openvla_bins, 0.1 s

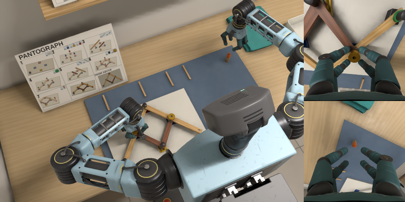R 364 -260 1529, 1 45 89, 73 61 -32, 28, tips 19 -22 131, 19 23 131, -19 23 131, -19 -23 131. L -71 126 1431, 2 44 90, -87 45 -20, 19, tips 18 17 131, 19 -18 131, -19 -18 131, -19 18 131. Base. Camera 2242, -1 -44 -90

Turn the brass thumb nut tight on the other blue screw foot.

128 128 128 128 128 128 65 128 128 128 128 128 128 128 128 128 128 128 128 128 128 128 128 129 131 30 128 123 128 128 132 128 128 133 128 128 123 128 128 128 128
